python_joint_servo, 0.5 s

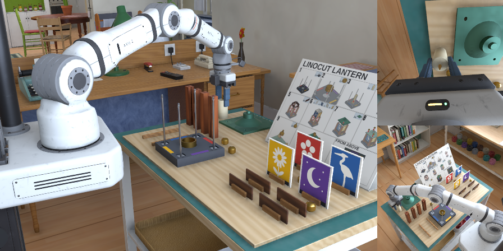R joints -33 70 45 0 64 23, 682 403 894, 1 0 -100, 18 -98 0, 38. Torso joints 572. Base. Camera -30 -1060 1368, 34 88 -33, 93 -37 -3
arm.servo_j([-0.575, 1.225, 0.791, -0.001, 1.118, 0.395])
arm.gripper.move(0.038)
torso.move(0.572)
base.move(0.000, 0.000, 0.000)

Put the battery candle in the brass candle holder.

arm.servo_j([-0.565, 1.111, 0.879, -0.001, 1.146, 0.395])
arm.gripper.move(0.032)
